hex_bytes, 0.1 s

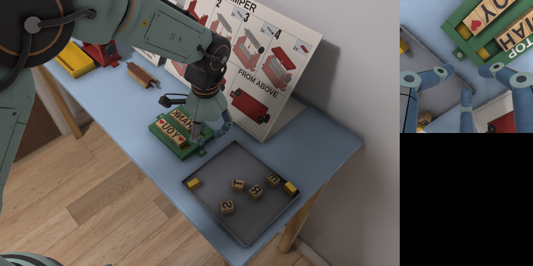R -1 619 486, 0 100 0, 49 0 87, 37, tips 0 -27 147, 23 14 147, -23 13 146. Base. Camera 687, -2 79 62, 100 3 0

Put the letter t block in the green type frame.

75F7768017F98075CDBD7800800800800800800800800800800800800
